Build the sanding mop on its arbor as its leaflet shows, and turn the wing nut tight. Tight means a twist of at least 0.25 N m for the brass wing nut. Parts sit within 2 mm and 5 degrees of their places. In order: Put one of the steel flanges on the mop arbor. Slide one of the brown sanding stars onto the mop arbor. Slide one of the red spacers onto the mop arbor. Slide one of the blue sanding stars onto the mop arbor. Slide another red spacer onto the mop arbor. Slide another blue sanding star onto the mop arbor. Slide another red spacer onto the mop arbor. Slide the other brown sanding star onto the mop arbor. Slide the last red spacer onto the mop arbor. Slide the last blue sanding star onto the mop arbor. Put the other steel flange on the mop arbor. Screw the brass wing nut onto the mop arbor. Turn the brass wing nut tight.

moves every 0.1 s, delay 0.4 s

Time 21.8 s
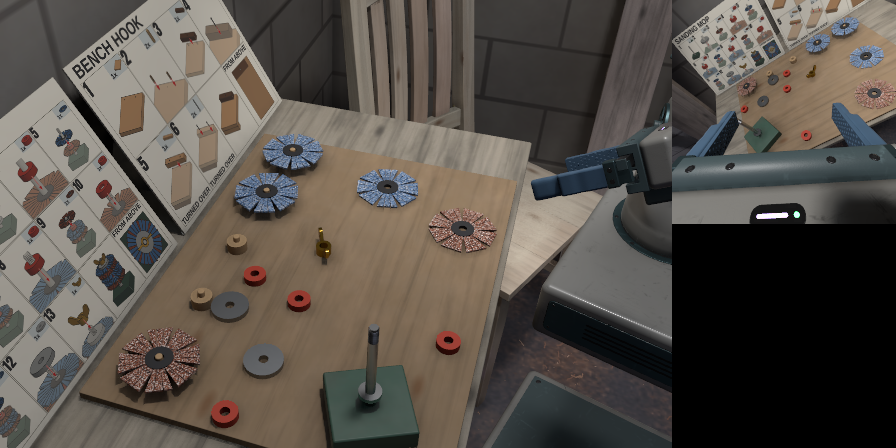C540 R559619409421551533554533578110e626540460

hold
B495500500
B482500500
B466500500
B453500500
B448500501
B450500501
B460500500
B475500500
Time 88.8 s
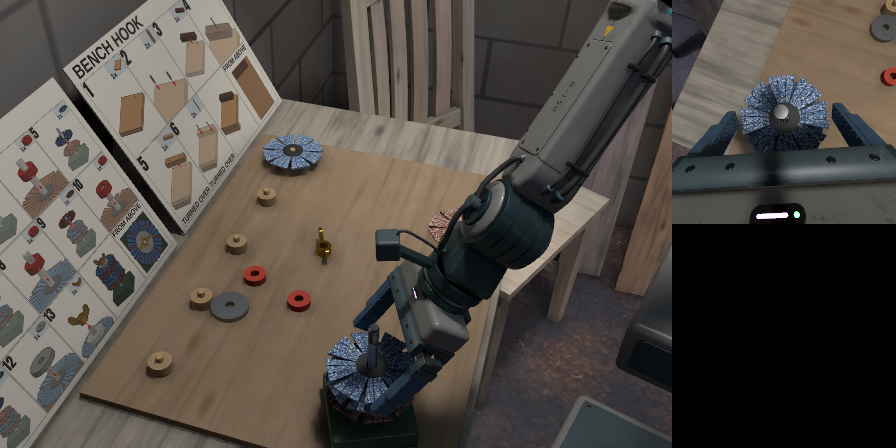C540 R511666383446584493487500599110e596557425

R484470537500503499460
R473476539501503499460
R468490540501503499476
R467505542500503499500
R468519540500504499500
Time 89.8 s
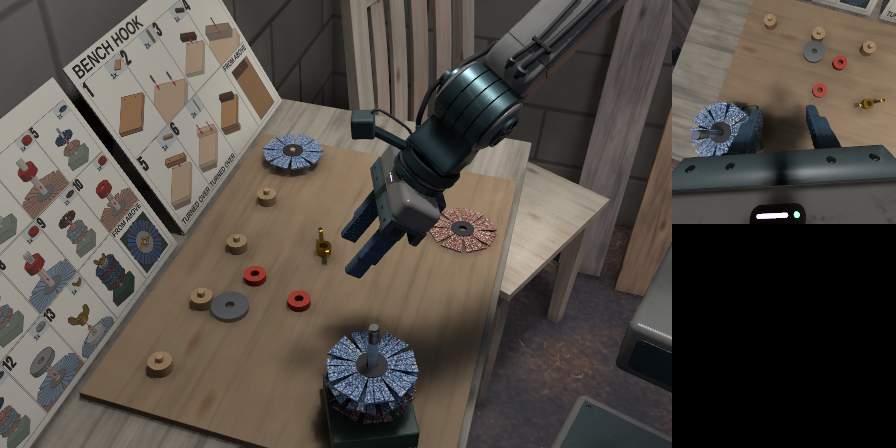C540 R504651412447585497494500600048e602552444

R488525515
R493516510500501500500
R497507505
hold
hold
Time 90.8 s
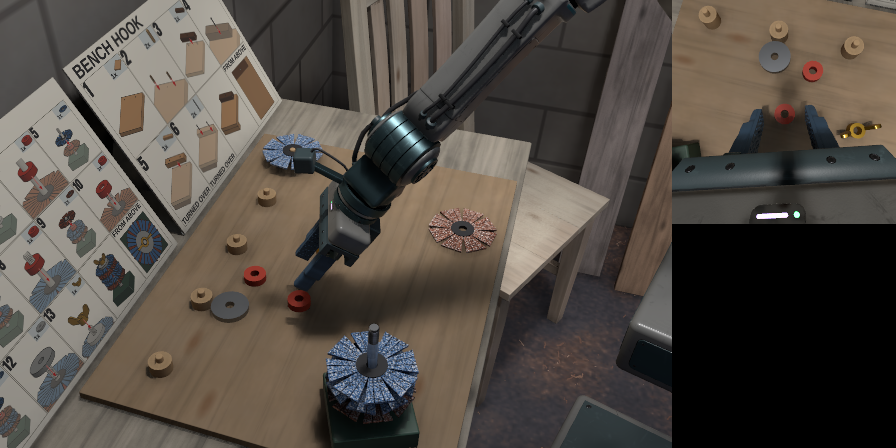C540 R490675429448585500500500600048e584565447

R498520500
R499516499
R500511500
R501506501
hold
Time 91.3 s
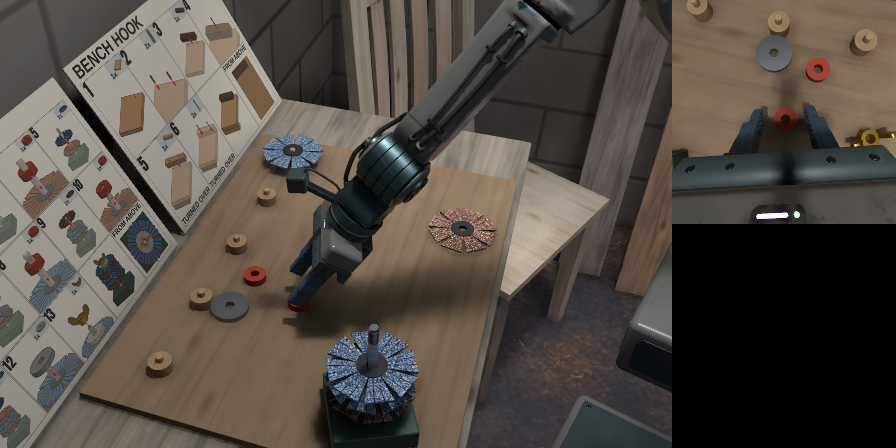C540 R488683429448586500500500600048e579570443

R500500500
R500500500500500500460
R500500500500500500460
R500499500500500500467
hold
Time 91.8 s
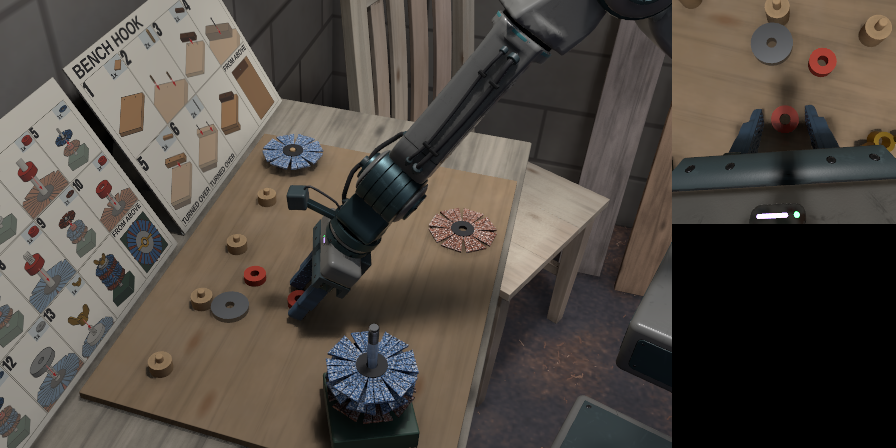C540 R487688429448586500500500600048e576572440

hold
R500500500
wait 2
R500493500
R501485498
R505475492
R509467484
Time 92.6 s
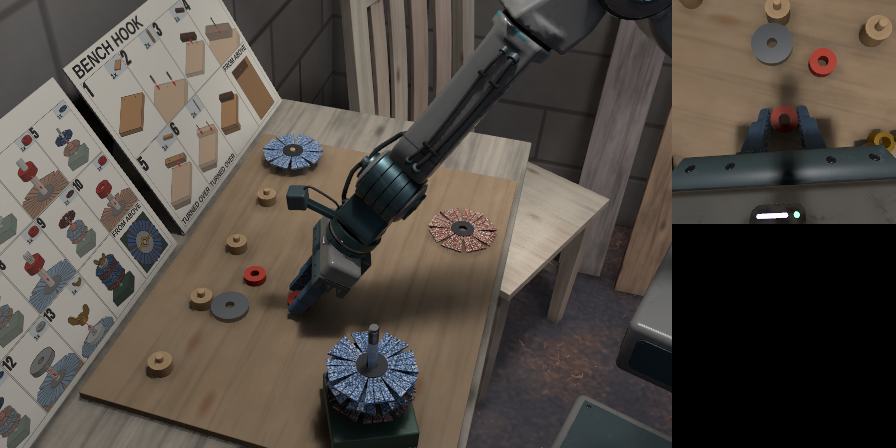C540 R487688428448586500500500600031e576572440

R511458477
R513455474500500500500
R514455472
R515456469
R517459466
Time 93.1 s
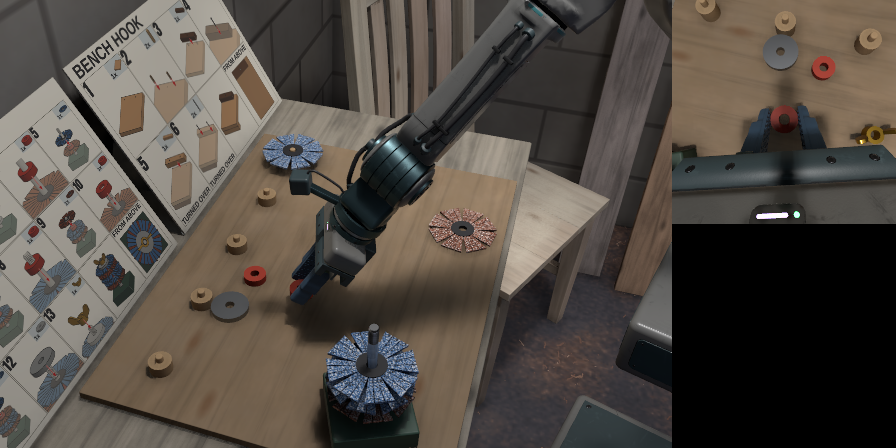C540 R489678425448585500500500600031e581567442

R518463463
R521471458
R522479455
R521489456
R519495461e508497480
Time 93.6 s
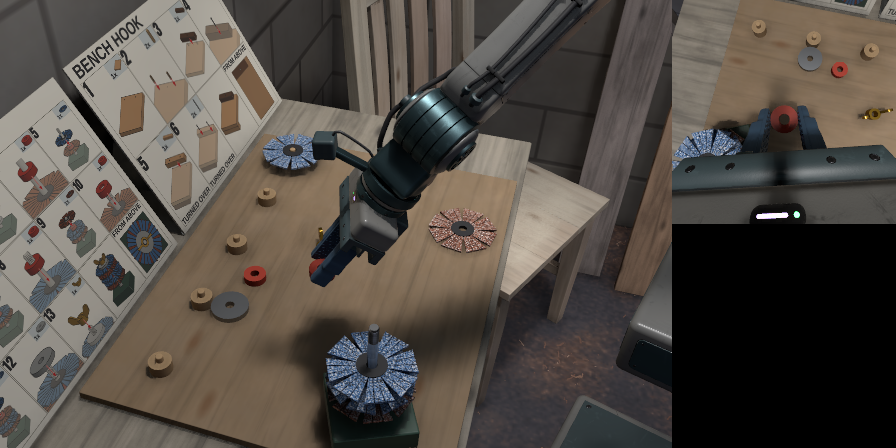C540 R497655409448585500500500600031e595556441

R514501472
R509504482
R504504493
hold
hold
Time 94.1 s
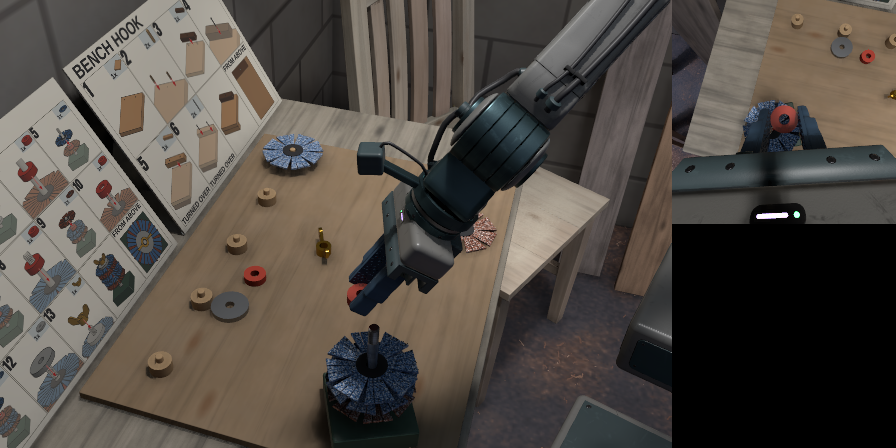C540 R508645387448585500500500600031e602552431

hold
R500502501
R500504501
R500506501
R500507500
R500509499
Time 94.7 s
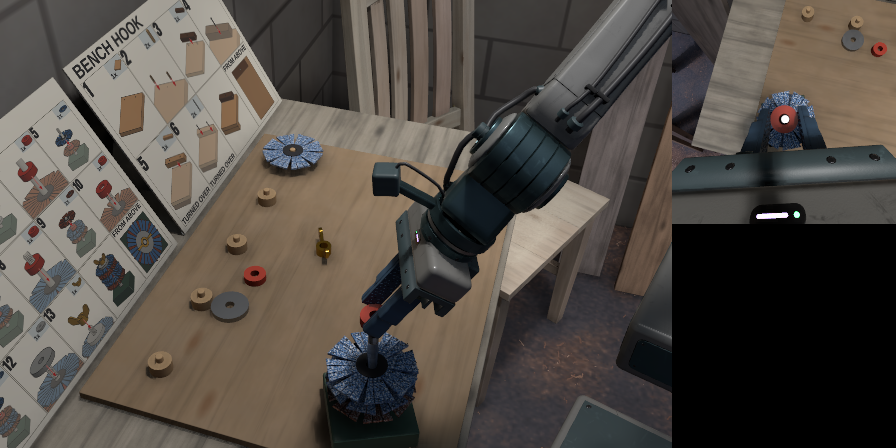C540 R511646382448585500500500600031e602552429

R500511499
R500512500
R500512501
R500514501
R501517500
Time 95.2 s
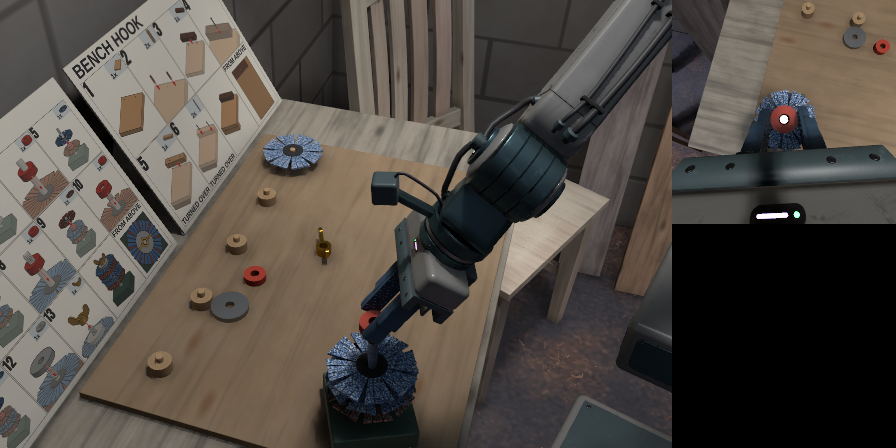C540 R510650383448586500500500600031e601553428

R500521500
R500519500
R501514500
R500509500
R500504500
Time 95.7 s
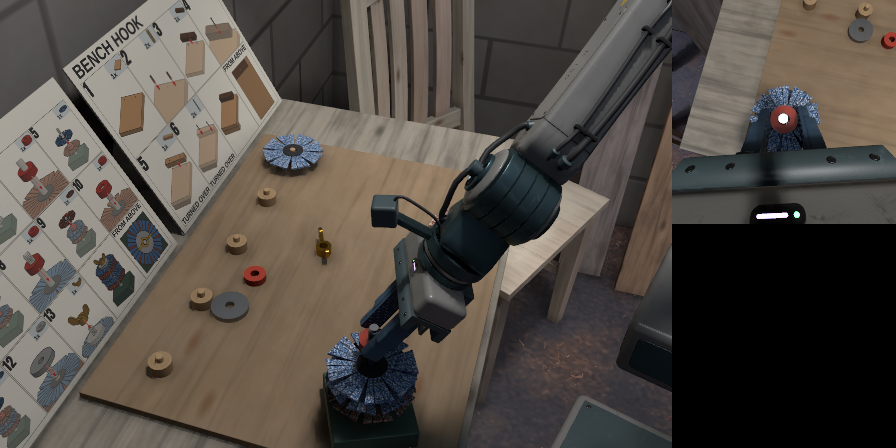C540 R511657383448585500500500600031e598555426

hold
hold
R501500500500500500517
hold
hold
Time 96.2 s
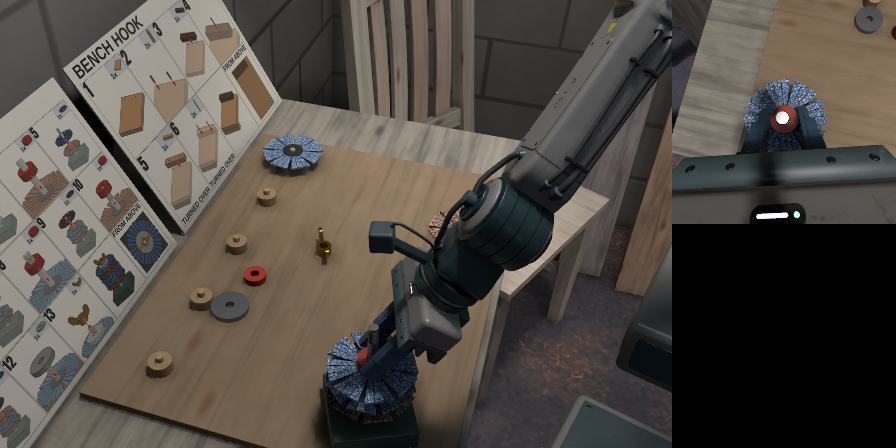C540 R510664383448585500500500600031e595557423

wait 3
R503495501
R508489501500500500540
R516481504500501500540
R522477510500502500540
R525485525500504499530
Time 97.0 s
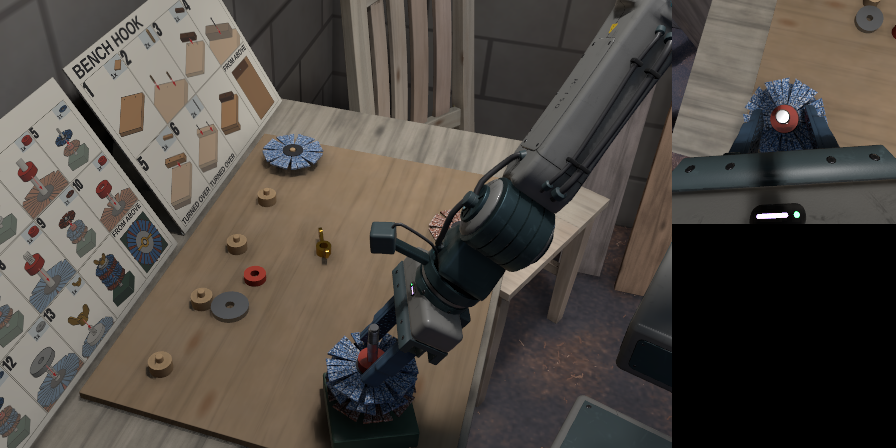C540 R511664383448585500500500600048e596557423

R524497540500506498500
R522506548499508498500
R521509549499509498500
R521510549500509498500
R521510550500509498500
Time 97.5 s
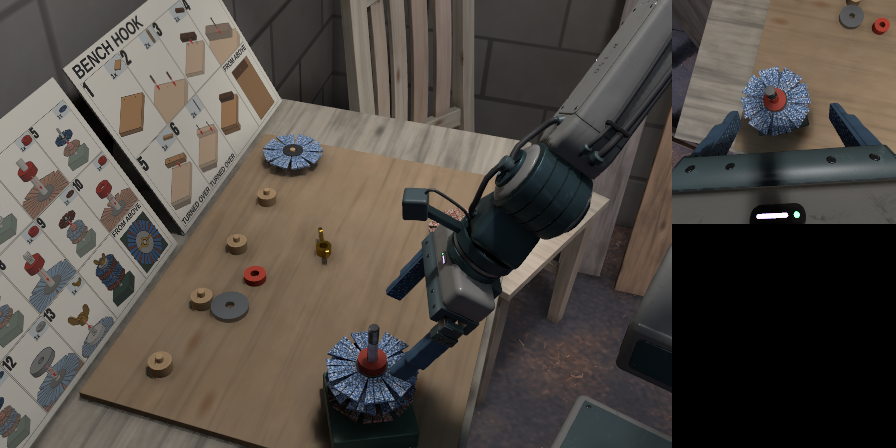C540 R519656388448585502503500600110e606550428

R521510549500508498500
R521510549500508497500
R520510549500509497500
R520509549499509498500
R521510550499508498500
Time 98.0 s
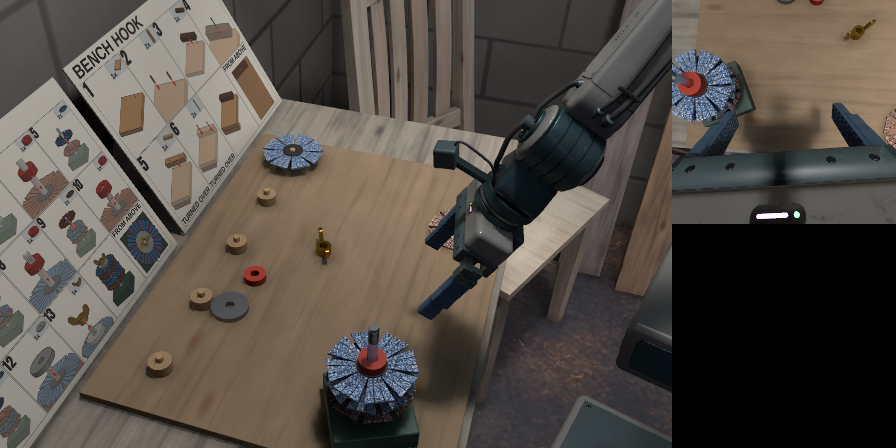C540 R530660414452587509518500598110e616546434

R521511549500508498500
R520512548500509498500
R520513547499509498500
R518514543499507498500
R515514536500506499500
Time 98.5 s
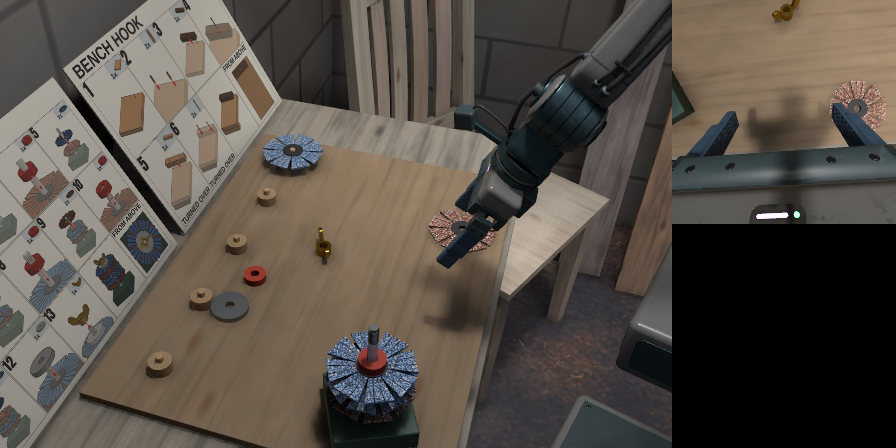C540 R541665440457589514533501594110e621544439

R509513523500504500500
R506511511500502499500e488504493
R503507505e492503494
hold
hold
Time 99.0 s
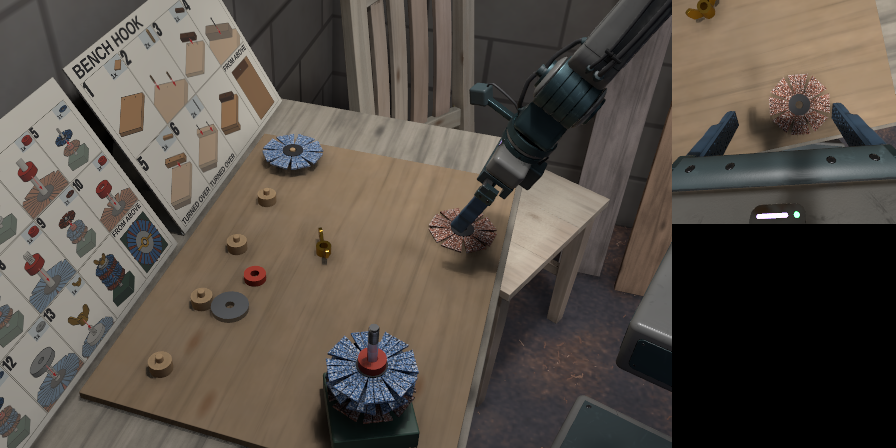C540 R551672464462590519546501589110e620544443

hold
R498504502e495502506
R496508504e490504514
R493514507e485507523
R492519506
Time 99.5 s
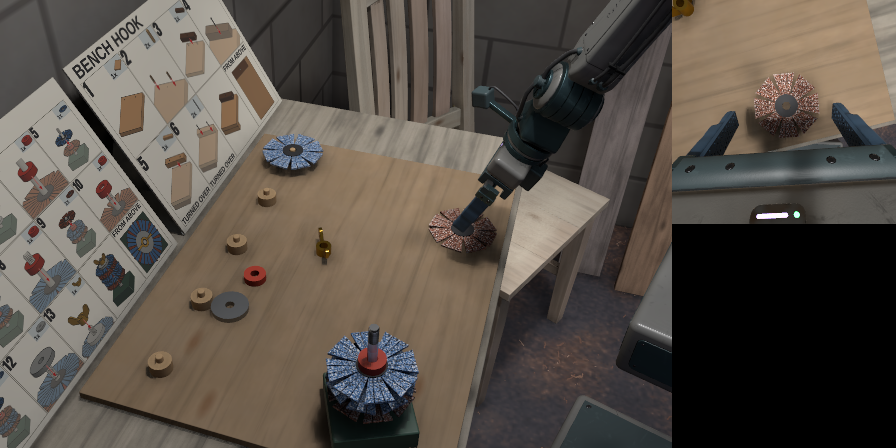C540 R552675467463591520547500588110e616546441

R493521504
R496519502
R499516501
R500512500
R500507500
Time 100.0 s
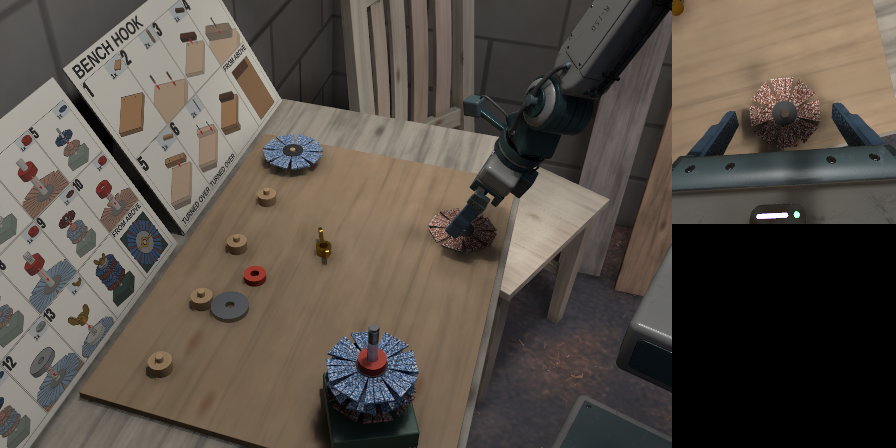C540 R550681469463591520547500588110e610549450

R500502500501500500500
R501500500
R501500500500500500460
R500500500500500500460
R500500500500500500460
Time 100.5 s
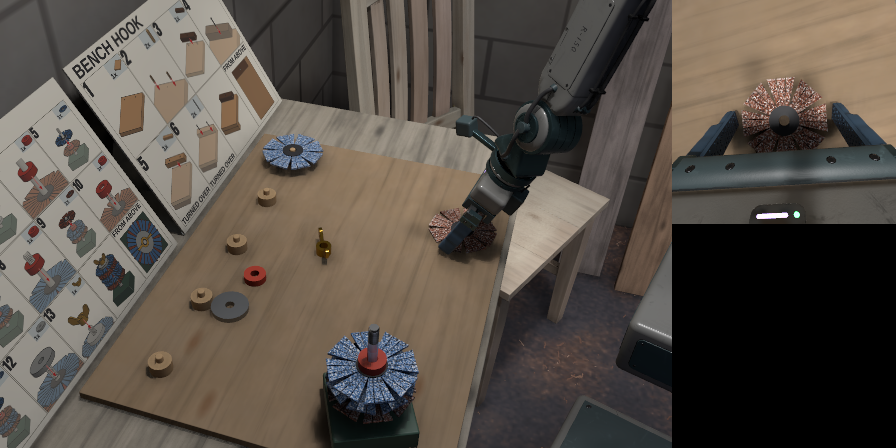C540 R549689469463591520547500588110e604553459

hold
hold
R500500500500500500460
R500499500500500500490
R500499500500500500490
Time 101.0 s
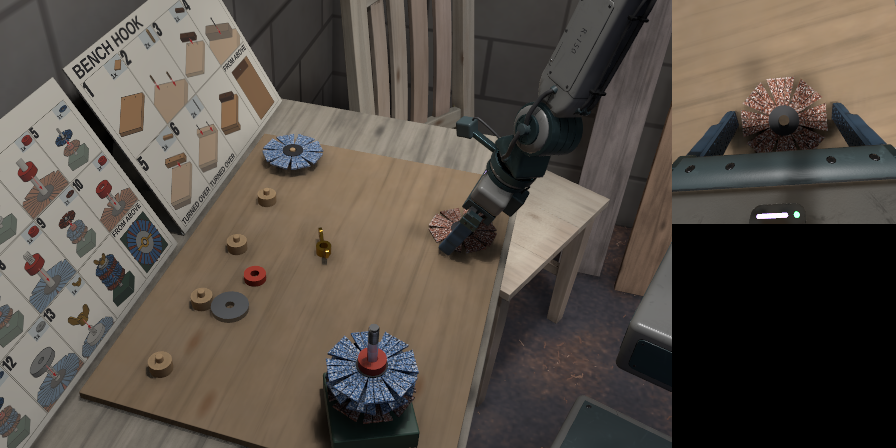C540 R549689469463591520547500588110e603553459

R500500500500500500490
hold
hold
hold
hold
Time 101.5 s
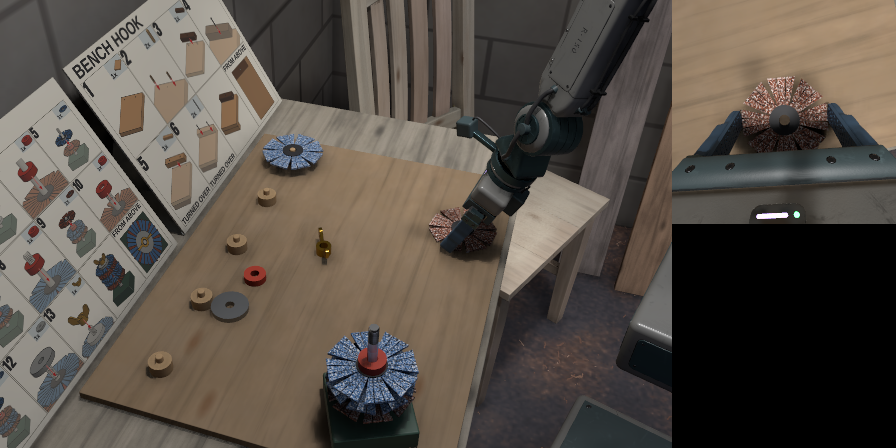C540 R549689469463591520547500588099e604553459

R500493500
R499486498
R496480490500499500500
R492478482
R490478478500498500500e514490468
R489480479500498501500
R491482483
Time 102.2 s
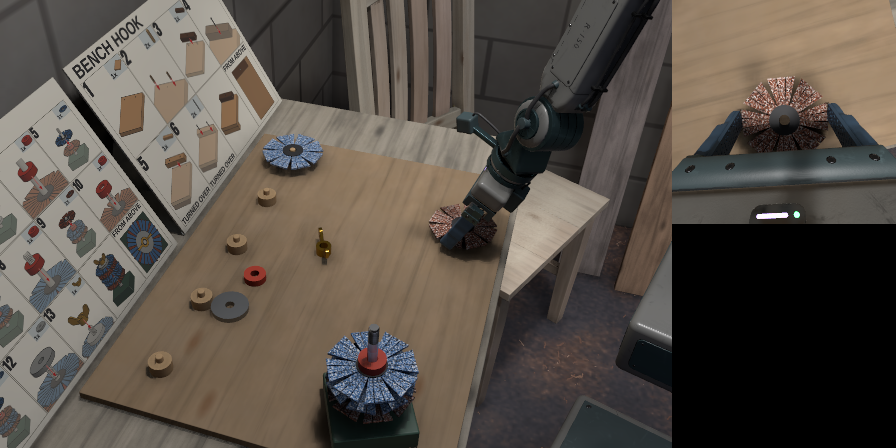C540 R549686469463591520547500588099e606552456

R491483482500498500500
R491482480500498500500
R487475473500497500500
R484469464500497500500
R482467459500497500500
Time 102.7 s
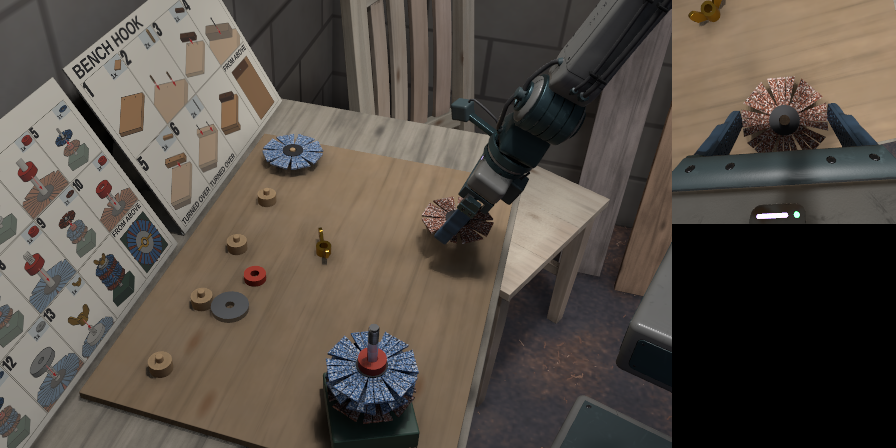C540 R544675459462590519545500589099e613547443

R480469457499496500500
R479473456499496500500
R479476455500496500500
R478479452500496500500
R478483451500497500500
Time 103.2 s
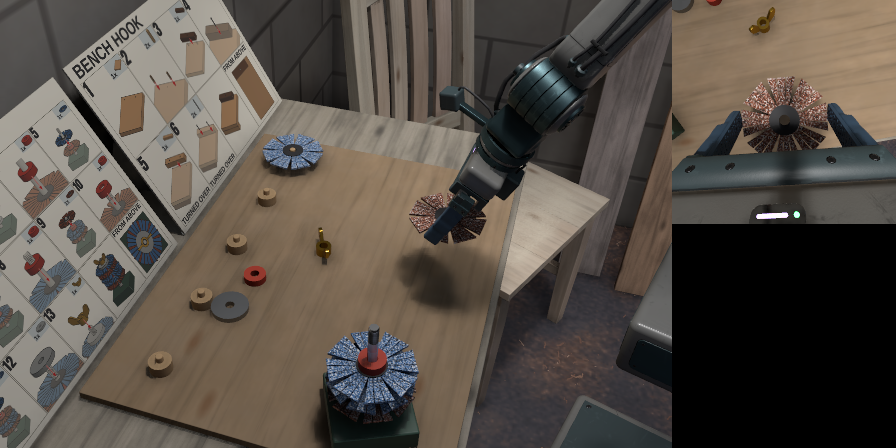C540 R537661443461590518541500591099e620544442

R477487451500497500500
R476491450500496500500
R476493450500496501500
R477495451500497501500
R479497454500497501500
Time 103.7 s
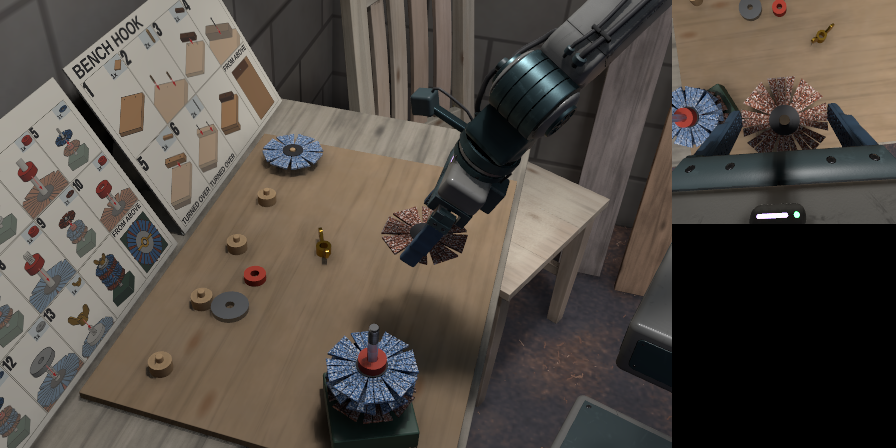C540 R526649418460591515534500594099e616546439

R482500460499497500500
R487503472
R492504484
R497503493
R499501498500500501500
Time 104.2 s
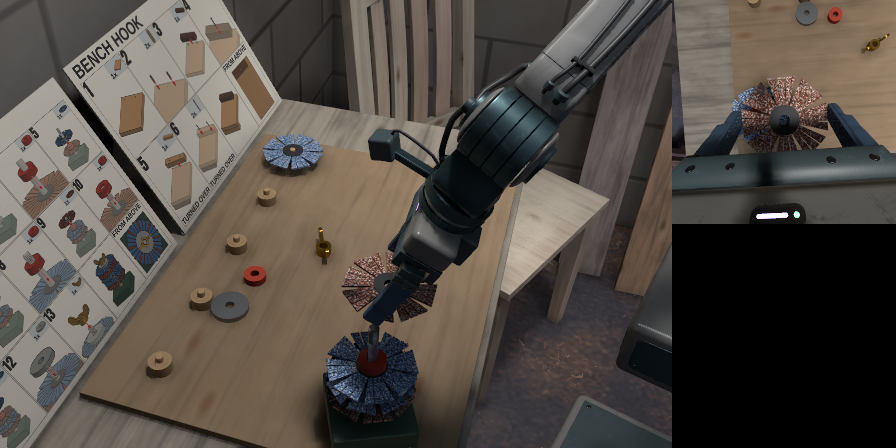C540 R514645392459590513528499596099e601553432

hold
hold
R502501500
R503504500
R502506500
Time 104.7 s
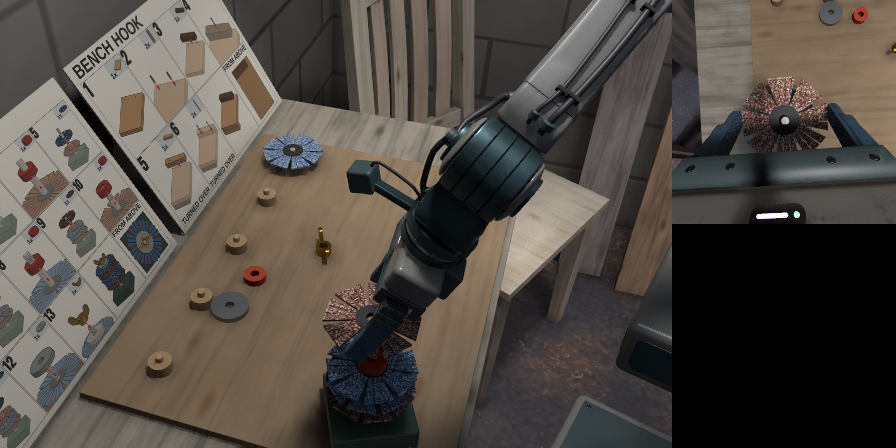C540 R510647383459591511527500596099e595556428

R500507500
R500510500
R501512500
R501514500
R500514501
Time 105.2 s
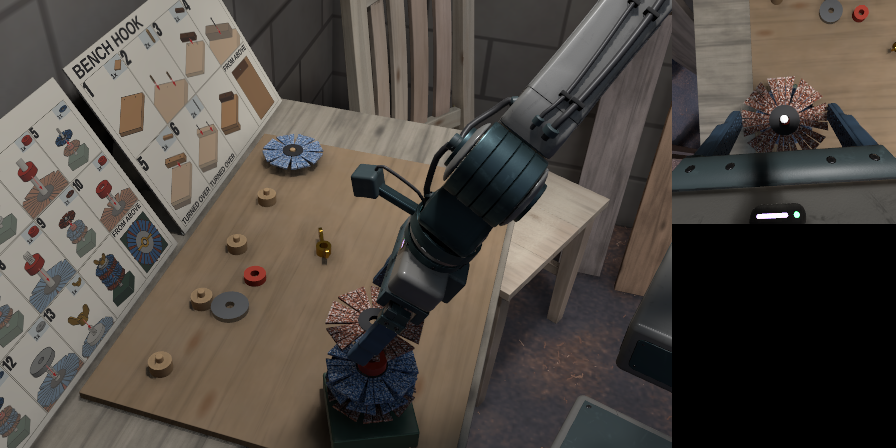C540 R511648383459590511527500596099e595556428

R500516501
R501518500
R501516500
R501511500
hold
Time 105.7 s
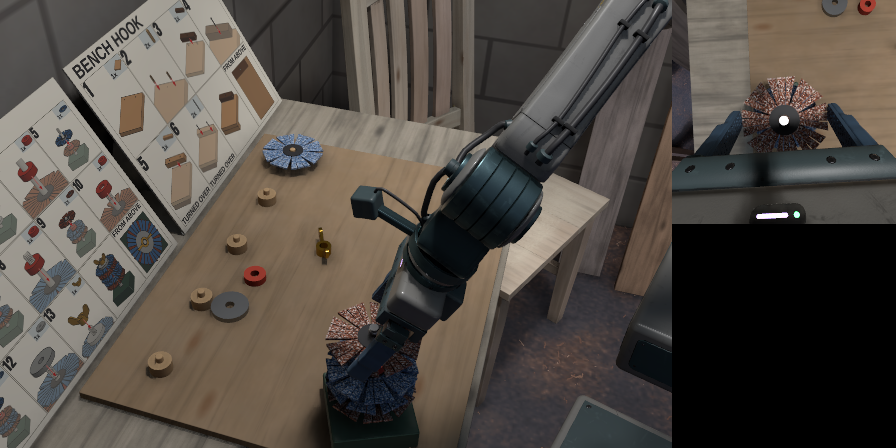C540 R510655383459590511527500596099e593558427

hold
hold
R501500500500500499514
hold
R500499500500500500500
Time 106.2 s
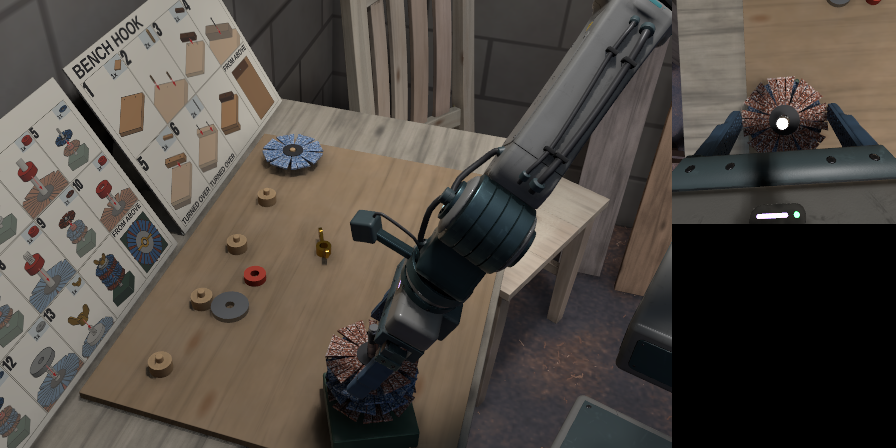C540 R511662383459590511527500596099e591560425

hold
hold
hold
R502494500
R506486499
R512475498
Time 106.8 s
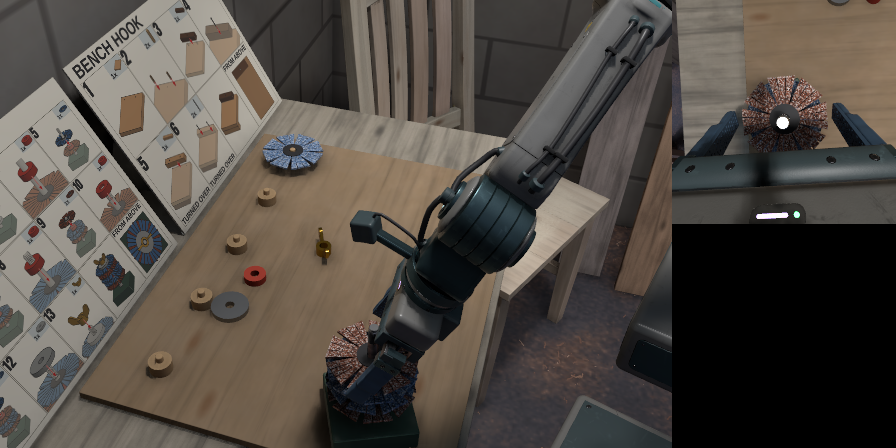C540 R511662383459591511527500596110e591560426

R513467501500499500500
R502469515500497501500
R487478531501494502460
R475490541501493502460
R469499544501492502460
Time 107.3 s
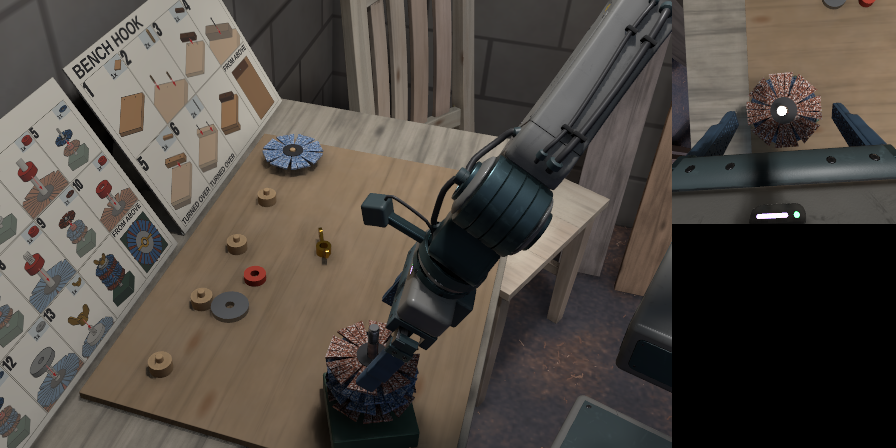C540 R514654382459590511527500596110e594557427

R468507544500492502478
R469512544500493503500
R470516543500493503500
R470520541501493503500
R471524540501493503500
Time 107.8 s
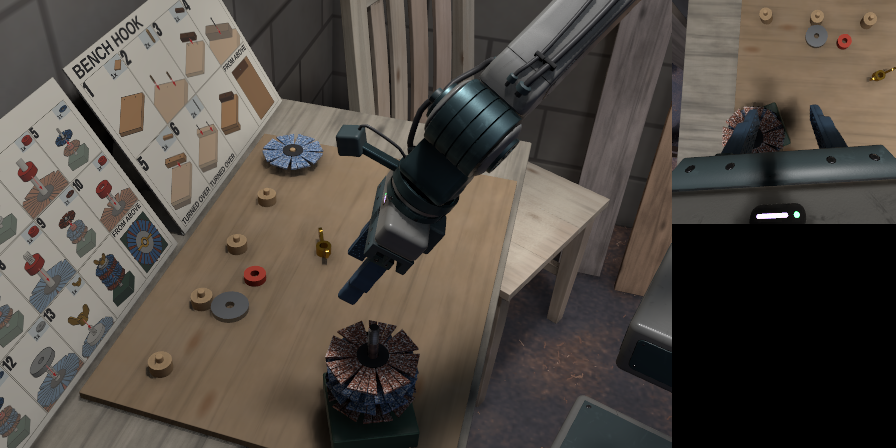C540 R504647400455589507515500599049e598554436

R472527538500493503500
R473529537500493502500
R474530536500493502500
R477529532500494502500
R481526527500495502500
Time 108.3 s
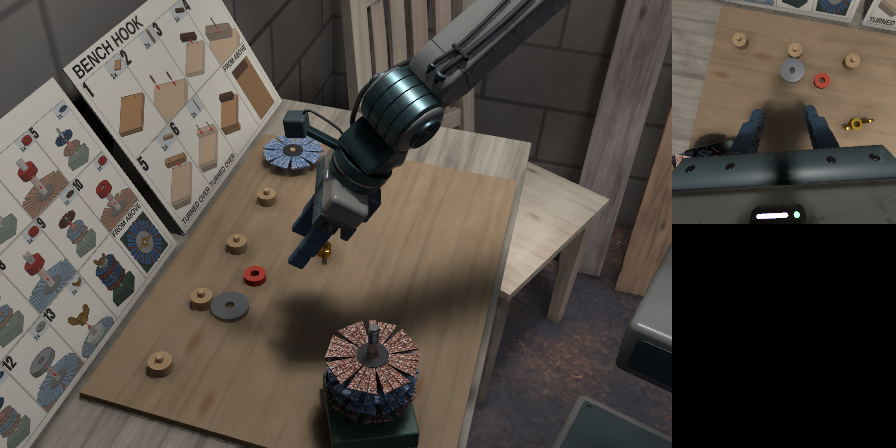C540 R488657422450587501502500600048e589561449

R486520520500496502500
R491513513
R496505506
hold
hold
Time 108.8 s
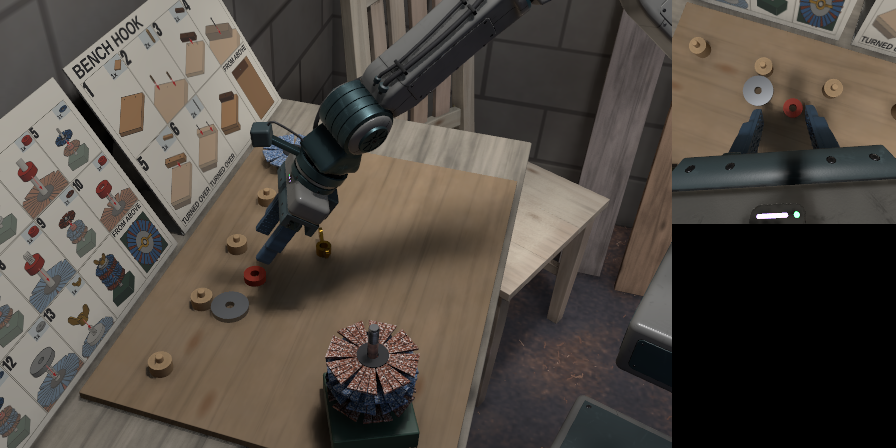C540 R475672439448585495491500600048e579574463

hold
R498504499
R496509498
R494516498499499501500
R494519499
R496521500
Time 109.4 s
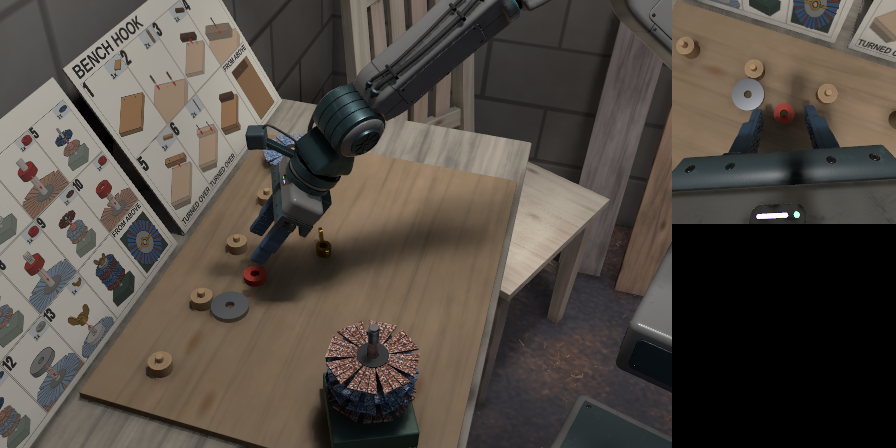C540 R474675441447585495490500599048e577577465

R498519499
R500516499
R500512500
R500507501
R500502500
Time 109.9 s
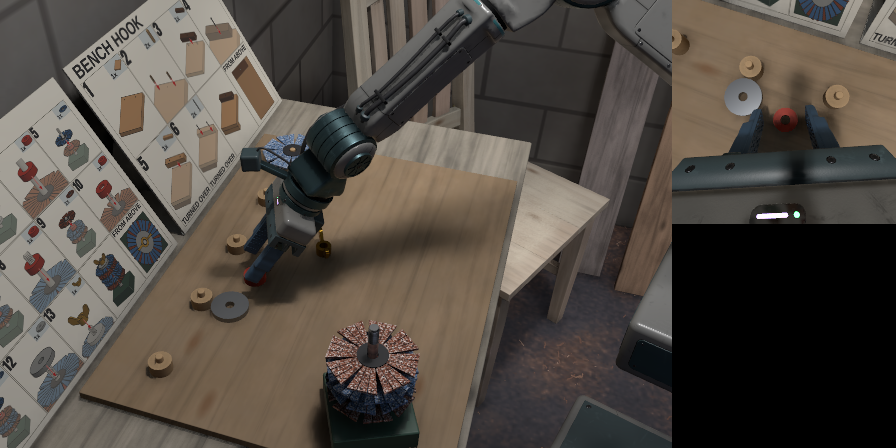C540 R471684441446584494489500599048e573583464

hold
R500499500500500500460
R500500500500500500460
R500500500500500500460
R500500500500500500490
R500500500500500500490
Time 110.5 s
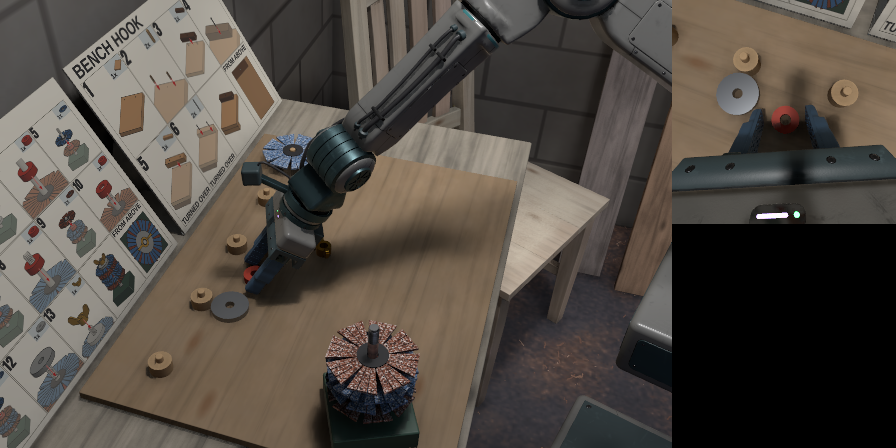C540 R471688440446584494489500599048e571585463

R500500500500500500490
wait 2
R501494500
R502488498
R506480491
R511475483
R517471475
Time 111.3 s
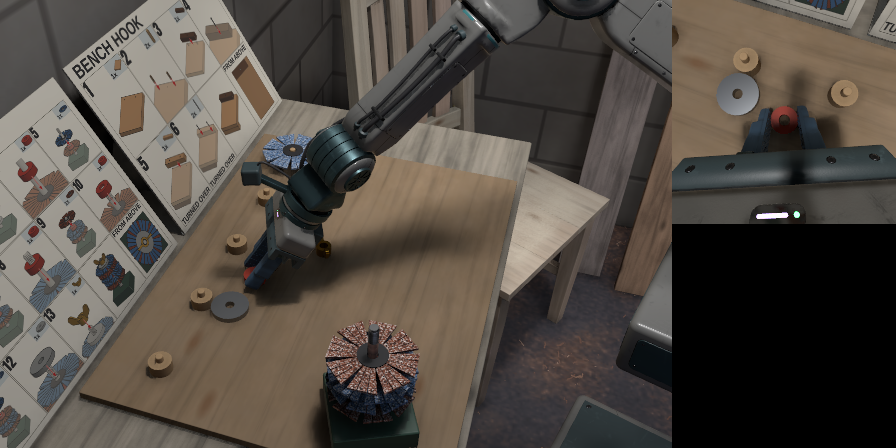C540 R471688440446584494489500599030e571585463

R521468470
R522467468
R522467468
R522468468
R523469467
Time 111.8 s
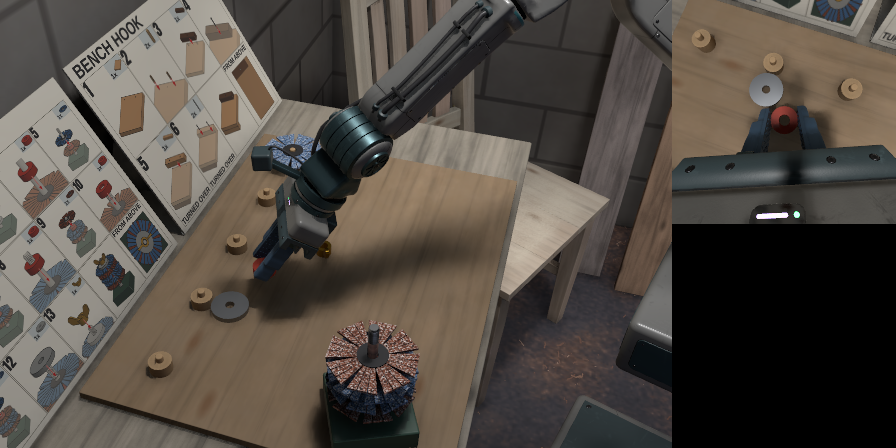C540 R476676432446584494489500599030e576576459

R523470466
R523471465
R524473464e522483480
R525477463
R526481461
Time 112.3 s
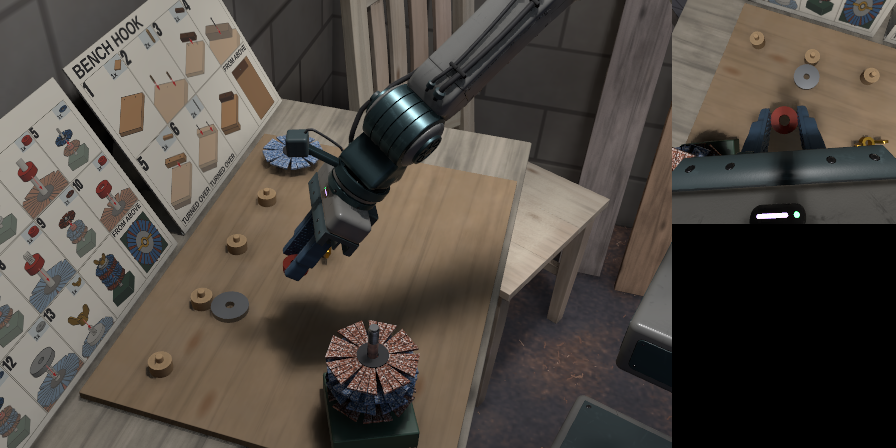C540 R489659415446584494489500599030e587563450

R526486461
R524492464
R521498469
R515502478
R509504486
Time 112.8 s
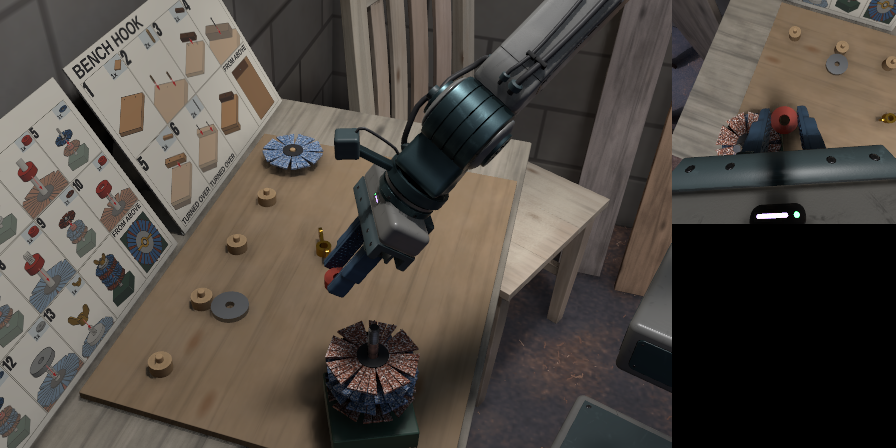C540 R502646395446584494489500599030e599554440

R504503494
hold
hold
R500502501
R499505500
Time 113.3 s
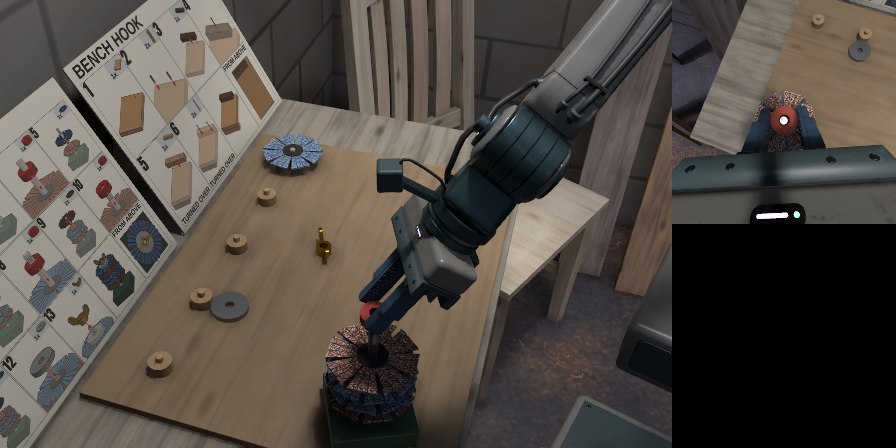C540 R511646382446584494489500599030e603552433

R499507500
R500508500
R500510500
R500511500
R500512500
R501513500
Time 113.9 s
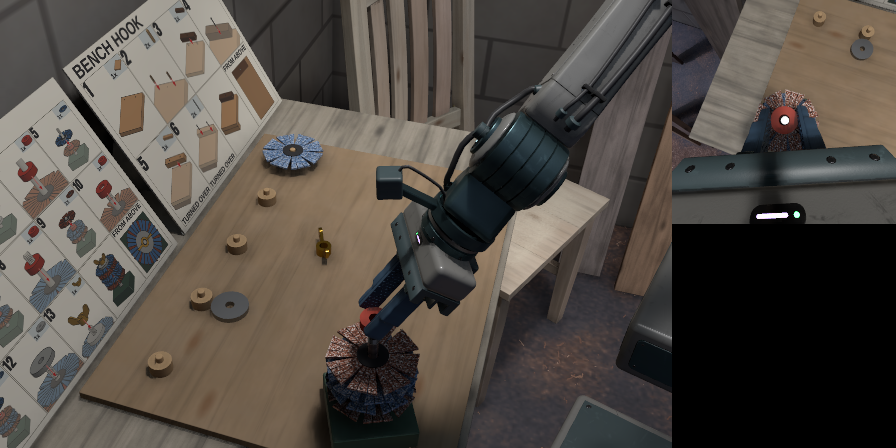C540 R510648382446584494489500599030e602552432

R501514500
R500515500
R500513500
R501509500
R501504501
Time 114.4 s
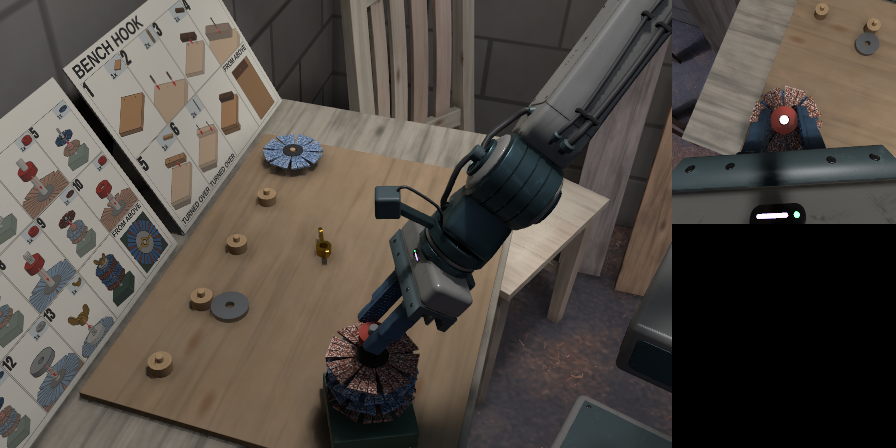C540 R510654382446584494489500599030e599554431

hold
hold
R500500500500500500518
hold
hold
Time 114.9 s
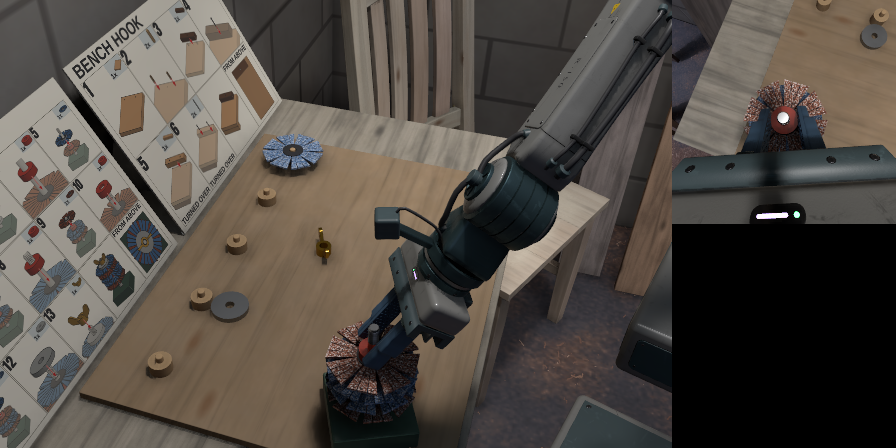C540 R510660382446584494489500599030e597555429

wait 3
R503495501
R507488501
R512477503500501500500
R514471507500501500540
R509475523500503500540
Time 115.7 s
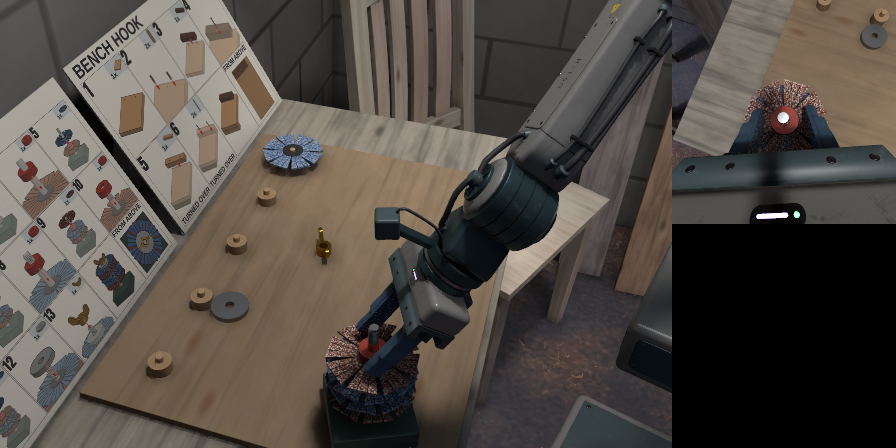C540 R510660382446584494489500599048e597555429

R501484539500505499540
R493496549500507499522
R489503551500507500500
R488507551500507500500
R488507552500508500500
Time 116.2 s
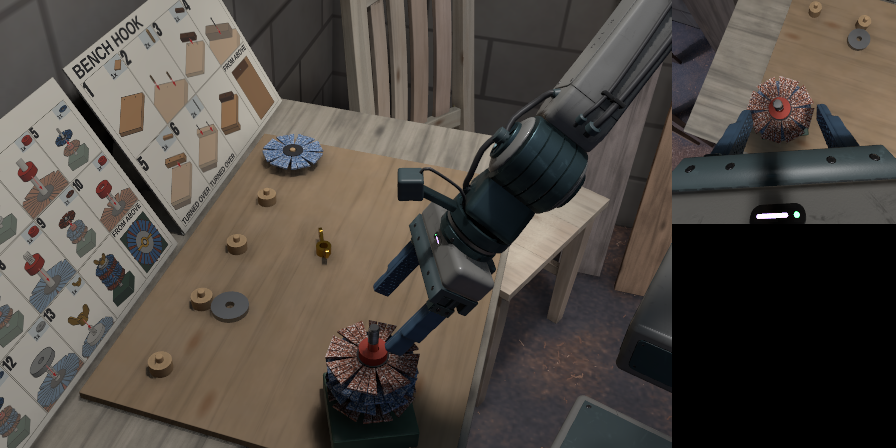C540 R515649387446584495491500600088e606550433

R488508552500508500500
R488507552500507500500
R488507552500507500500
R488507553500507500500
R488507552500507500500
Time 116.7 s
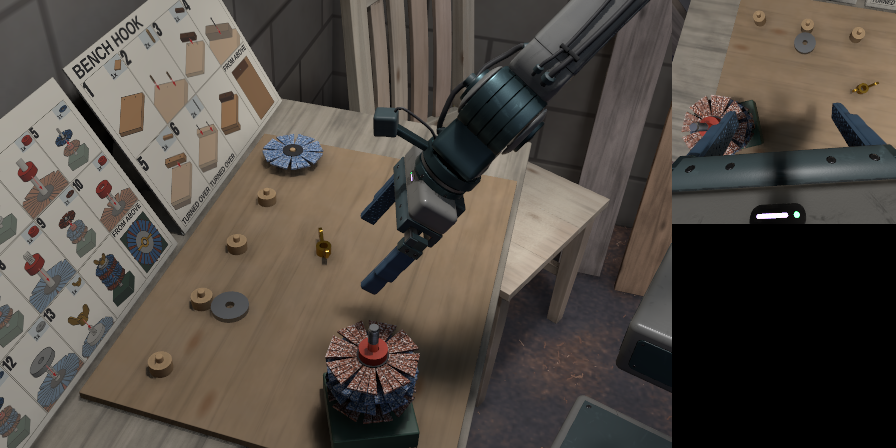C540 R510650414446584502504500600110e608549441

R488507552500507501500
R488507552500508501500
R488507551501508500500
R488508551501507500500
R488509552500506500500
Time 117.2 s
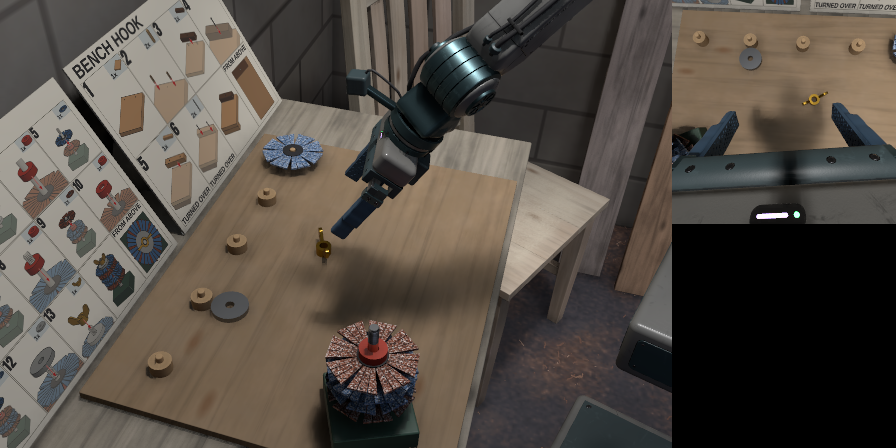C540 R503654441447584509517501599110e604551450

R488510552500507500500
R488512551500507500500
R488513549500506500500
R489514550500506501500
R489516550501506501500
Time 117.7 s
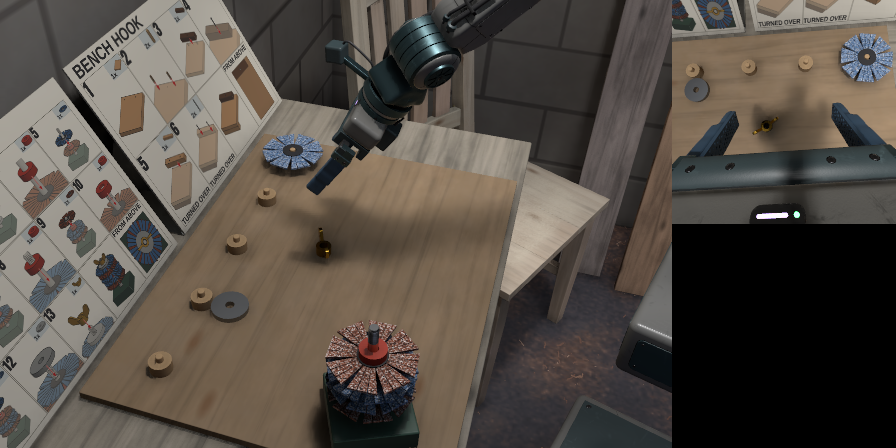C540 R497658469448584516530500595110e599557461

R489517548501505500500
R490516543500504500500
R492515537500504500500
R494511526
R496507516
